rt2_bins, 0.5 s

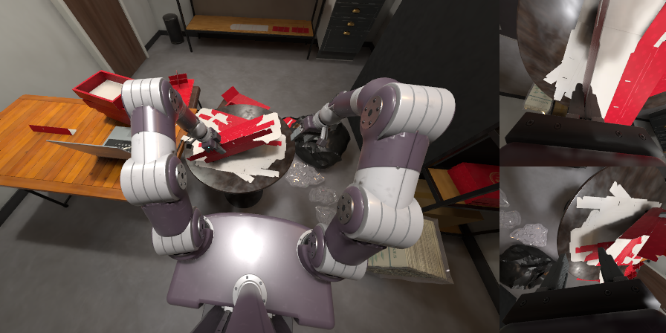R 495 -148 224, 16 33 -93, -22 93 30, 56. L 464 197 122, 12 -41 -90, 98 20 5, 5. Camera 9 9 776, 50 6 -86, 12 -99 0

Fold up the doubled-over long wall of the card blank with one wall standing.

0 128 128 128 128 128 128 103 133 103 98 198 142 132 243
